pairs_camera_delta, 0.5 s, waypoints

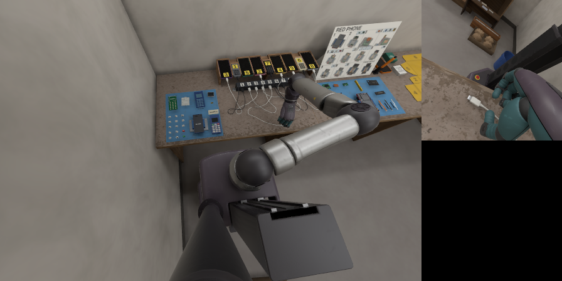R 440 -114 855, 0 36 93, -5 93 -36, 12, tips 17 28 106, 17 66 108, 6 43 74, -10 40 66, -21 39 60. Base. Camera 794, 0 -36 -93

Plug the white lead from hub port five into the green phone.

position x=+12 y=+23 z=+35 rotation rx=-0.1 ry=+0.2 rz=+0.5 thumb thumb_x=+0 thumb_y=+0 thumb_z=+0 index index_x=+0 index_y=+0 index_z=+0 middle middle_x=+0 middle_y=+0 middle_z=+0 ring ring_x=+0 ring_y=+0 ring_z=+0 little little_x=+0 little_y=+0 little_z=+0 | base forward=+0 left=+0 turn_left=+0.0
